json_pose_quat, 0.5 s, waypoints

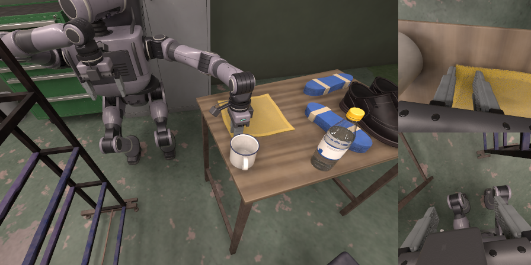R 399 60 872, 0 0 -100, 0 -100 0, 94. L 550 502 736, 1 0 -100, -100 -3 -1, 30. Camera 1018 329 1238, -70 6 -71, 13 99 -5
{"right": {"position": [0.399, 0.060, 0.872], "rotation": [0.000, -1.000, 0.000, 0.000], "gripper": 0.094}, "left": {"position": [0.550, 0.502, 0.736], "rotation": [0.003, -0.716, 0.698, -0.002], "gripper": 0.030}}

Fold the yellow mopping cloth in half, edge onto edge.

{"left": {"position": [0.549, 0.502, 0.735], "rotation": [0.002, -0.716, 0.698, -0.003], "gripper": 0.010}}
